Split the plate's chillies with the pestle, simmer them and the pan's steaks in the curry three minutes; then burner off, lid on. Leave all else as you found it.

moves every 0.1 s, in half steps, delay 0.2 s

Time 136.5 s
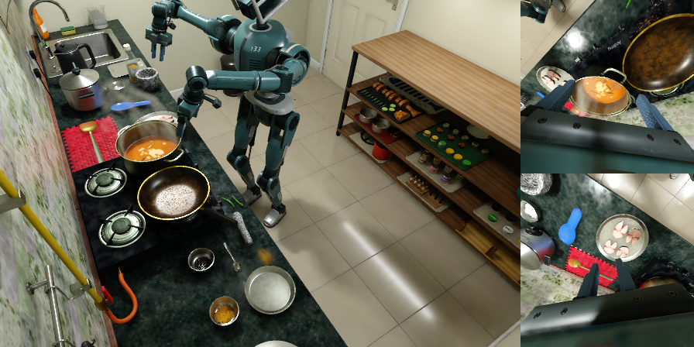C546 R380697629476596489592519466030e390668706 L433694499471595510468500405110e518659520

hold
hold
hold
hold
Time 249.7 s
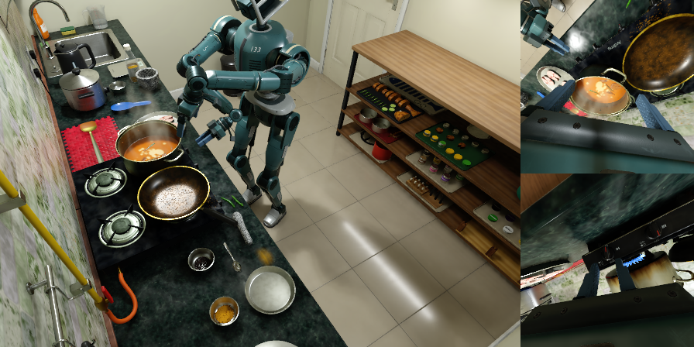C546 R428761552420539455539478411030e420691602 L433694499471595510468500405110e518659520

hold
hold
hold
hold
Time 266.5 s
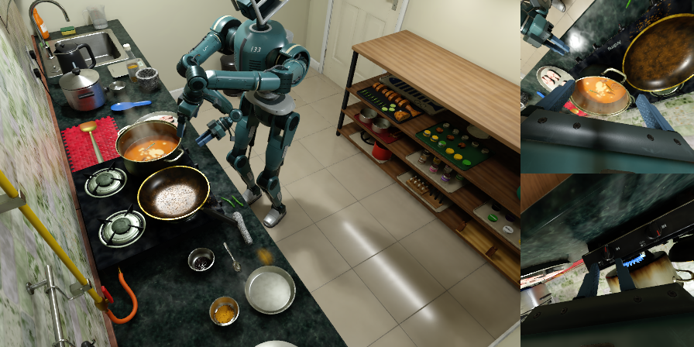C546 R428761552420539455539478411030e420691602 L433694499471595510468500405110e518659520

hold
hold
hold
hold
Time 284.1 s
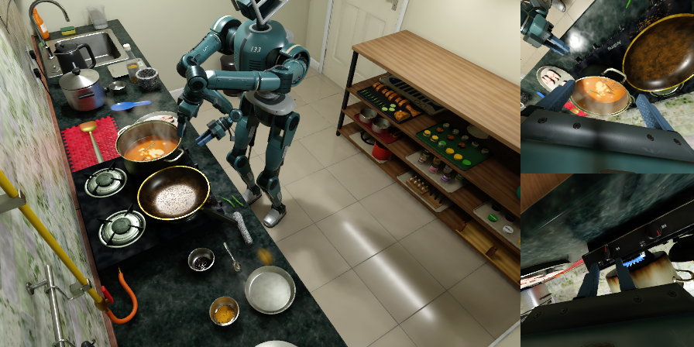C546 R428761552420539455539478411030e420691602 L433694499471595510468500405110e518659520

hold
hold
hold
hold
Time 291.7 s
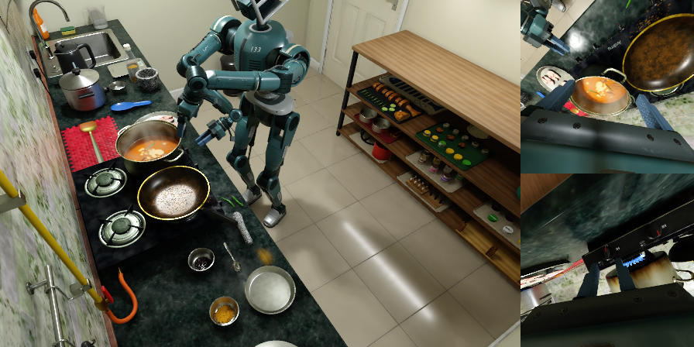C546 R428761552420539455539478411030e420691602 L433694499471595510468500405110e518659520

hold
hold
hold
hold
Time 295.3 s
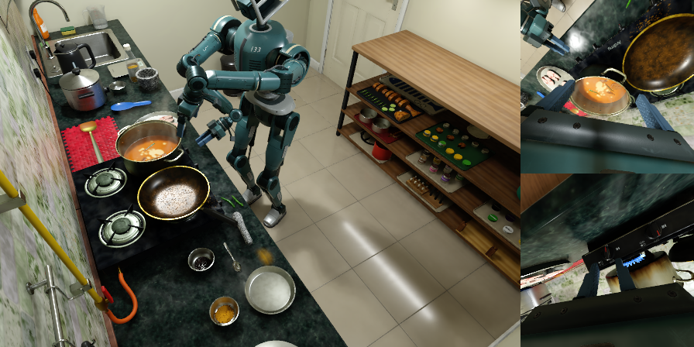C546 R428761552420539455539478411030e420691602 L433694499471595510468500405110e518659520

hold
hold
hold
hold
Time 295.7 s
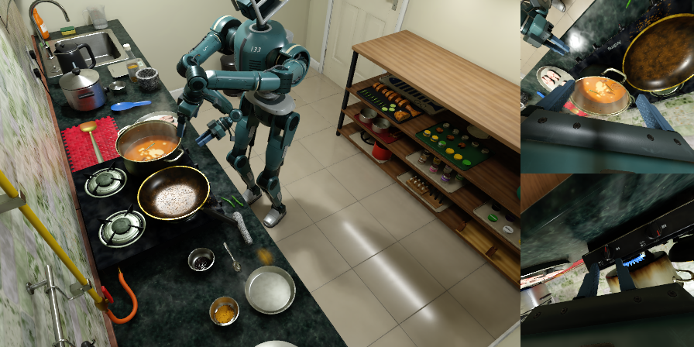C546 R428761552420539455539478411030e420691602 L433694499471595510468500405110e518659520

hold
hold
hold
hold
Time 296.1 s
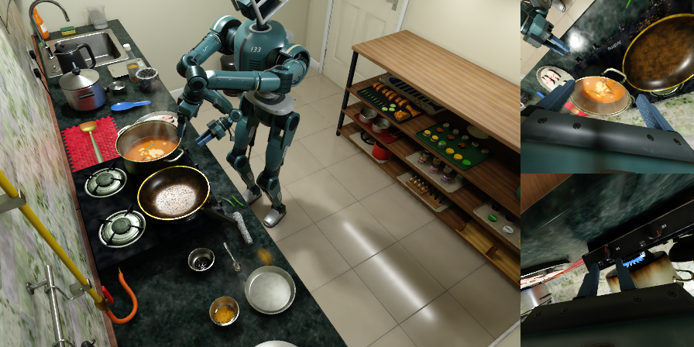C546 R428761552420539455539478411030e420691602 L433694499471595510468500405110e518659520

hold
hold
hold
hold
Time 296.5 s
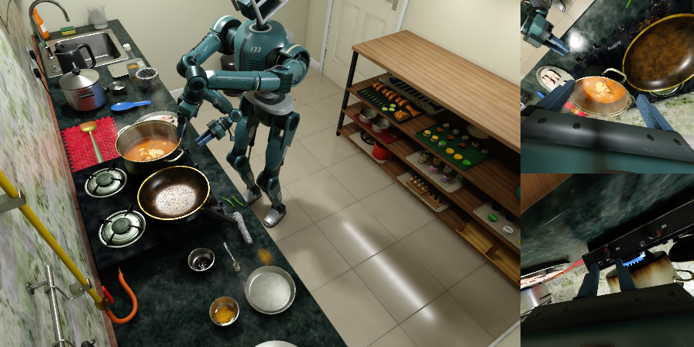C546 R428761552420539455539478411030e420691602 L433694499471595510468500405110e518659520

hold
hold
hold
hold
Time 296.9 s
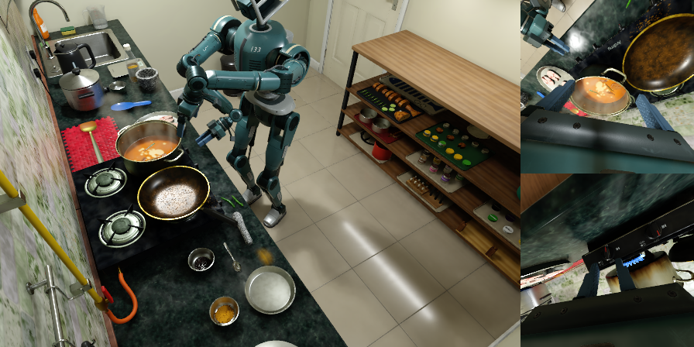C546 R428761552420539455539478411030e420691602 L433694499471595510468500405110e518659520

hold
hold
hold
hold
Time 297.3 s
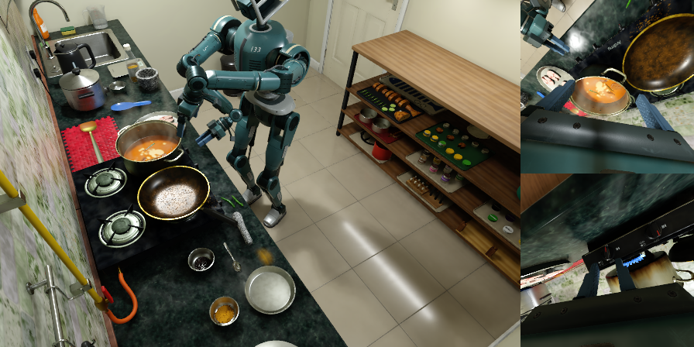C546 R428761552420539455539478411030e420691602 L433694499471595510468500405110e518659520

hold
hold
hold
hold
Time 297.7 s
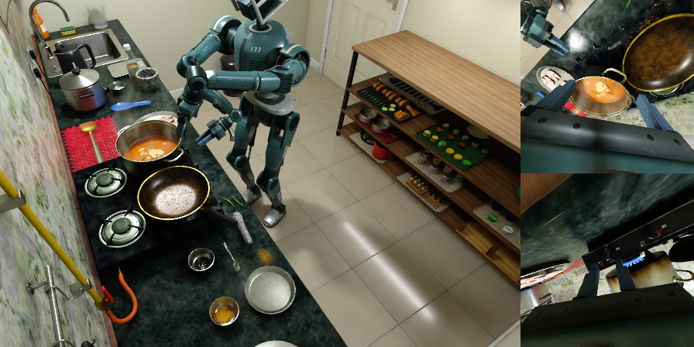C546 R428761552420539455539478411030e420691602 L433694499471595510468500405110e518659520

hold
hold
hold
hold
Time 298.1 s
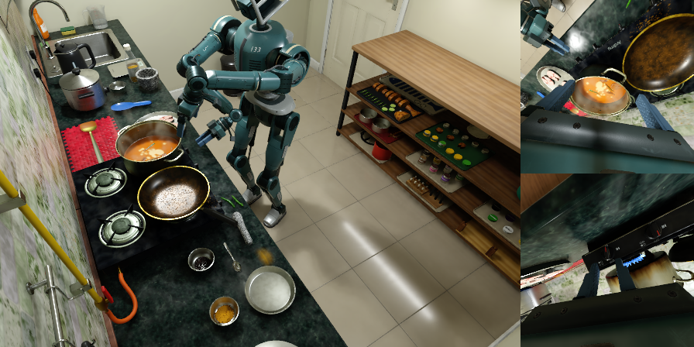C546 R428761552420539455539478411030e420691602 L433694499471595510468500405110e518659520

hold
hold
hold
hold
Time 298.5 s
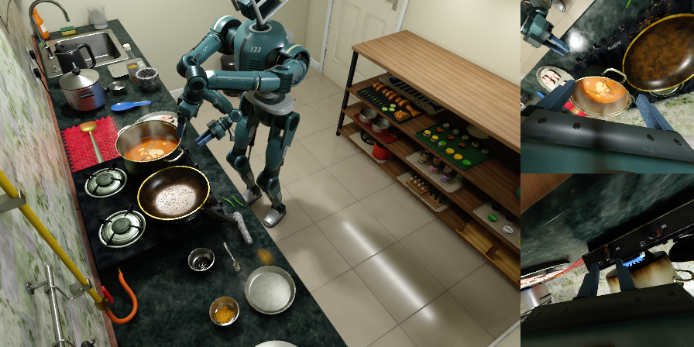C546 R428761552420539455539478411030e420691602 L433694499471595510468500405110e518659520

hold
hold
hold
hold
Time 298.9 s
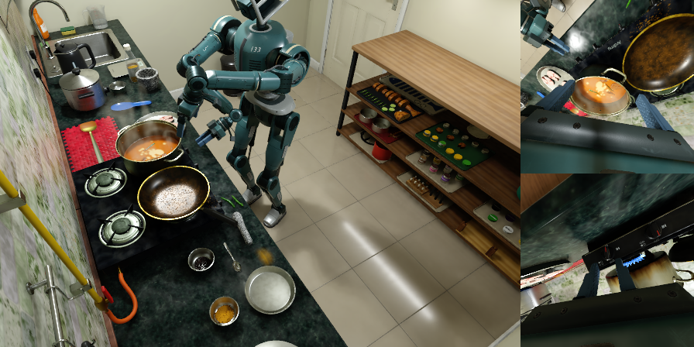C546 R428761552420539455539478411030e420691602 L433694499471595510468500405110e518659520

hold
hold
hold
hold
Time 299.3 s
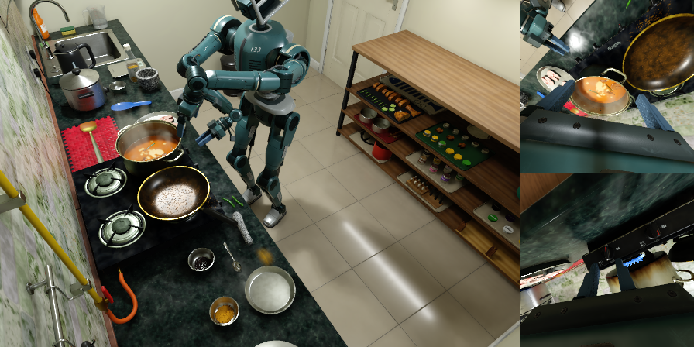C546 R428761552420539455539478411030e420691602 L433694499471595510468500405110e518659520

hold
hold
hold
hold
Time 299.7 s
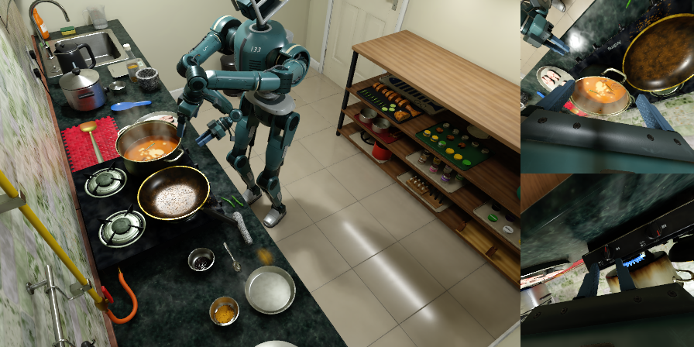C546 R428761552420539455539478411030e420691602 L433694499471595510468500405110e518659520

hold
hold
hold
hold
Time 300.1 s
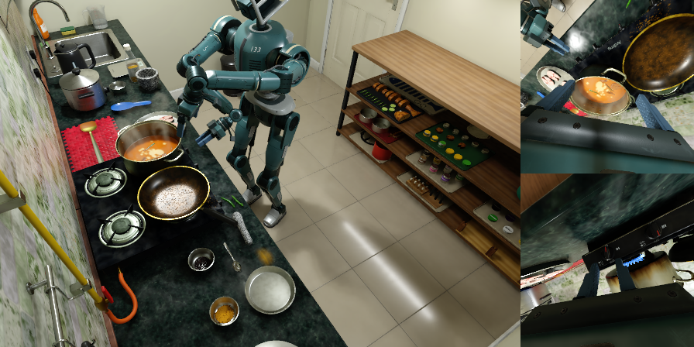C546 R428761552420539455539478411030e420691602 L433694499471595510468500405110e518659520

hold
hold
hold
hold
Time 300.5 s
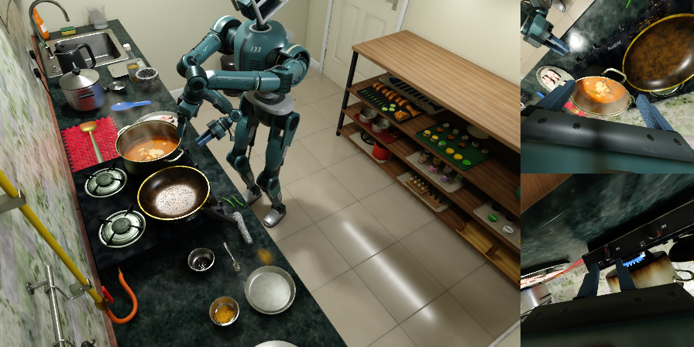C546 R428761552420539455539478411030e420691602 L433694499471595510468500405110e518659520

hold
hold
hold
hold
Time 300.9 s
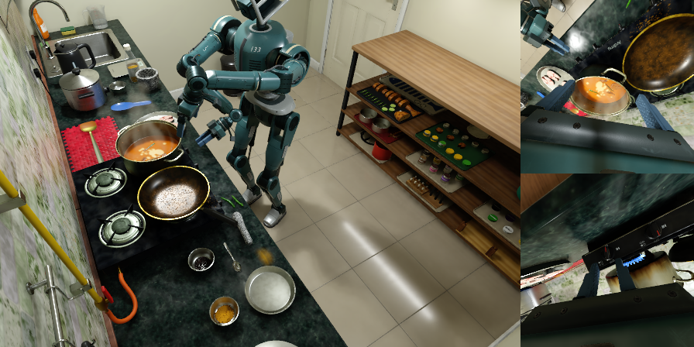C546 R428761552420539455539478411030e420691602 L433694499471595510468500405110e518659520

hold
hold
hold
hold
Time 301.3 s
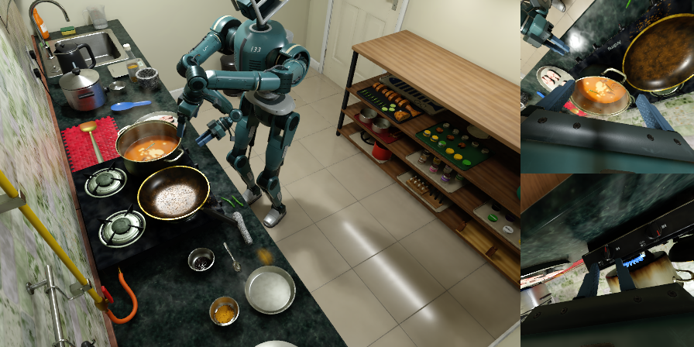C546 R428761552420539455539478411030e420691602 L433694499471595510468500405110e518659520

hold
hold
hold
hold
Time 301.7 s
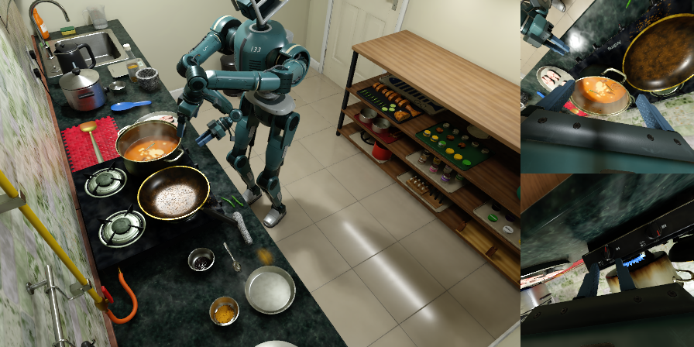C546 R428761552420539455539478411030e420691602 L433694499471595510468500405110e518659520

hold
hold
hold
hold
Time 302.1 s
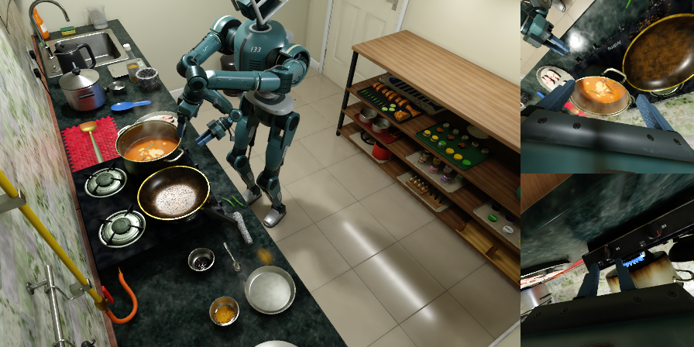C546 R428761552420539455539478411030e420691602 L433694499471595510468500405110e518659520

hold
hold
hold
hold
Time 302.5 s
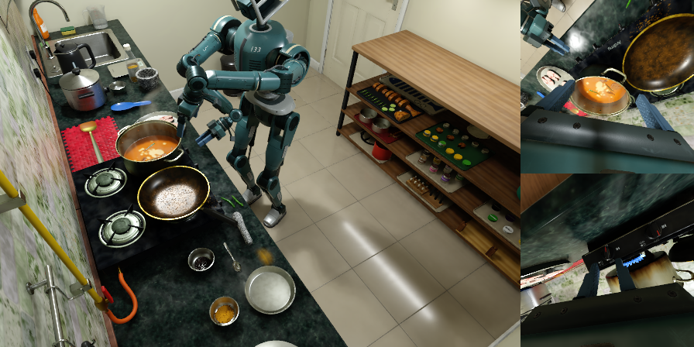C546 R428761552420539455539478411030e420691602 L433694499471595510468500405110e518659520

hold
hold
hold
hold
